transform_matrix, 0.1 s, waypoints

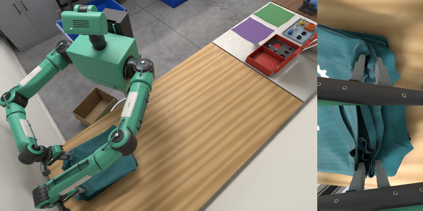R 587 -11 912, -32 24 -92, 74 -55 -40, 20. L 715 156 914, -25 18 -95, 75 -58 -31, 20. Base. Camera 647 615 1900, -45 -24 -86, -37 93 -7
right matrix: 0.595 0.738 -0.318 0.587 0.803 -0.545 0.240 -0.011 0.004 -0.398 -0.917 0.912; gripper: 0.020
left matrix: 0.608 0.755 -0.247 0.715 0.794 -0.579 0.185 0.156 -0.003 -0.308 -0.951 0.914; gripper: 0.020
base: 0.000 0.000 0.000

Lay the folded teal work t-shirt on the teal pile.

right matrix: 0.595 0.738 -0.318 0.588 0.804 -0.545 0.239 -0.011 0.003 -0.398 -0.917 0.914
left matrix: 0.605 0.752 -0.259 0.715 0.796 -0.576 0.188 0.156 -0.008 -0.320 -0.947 0.915
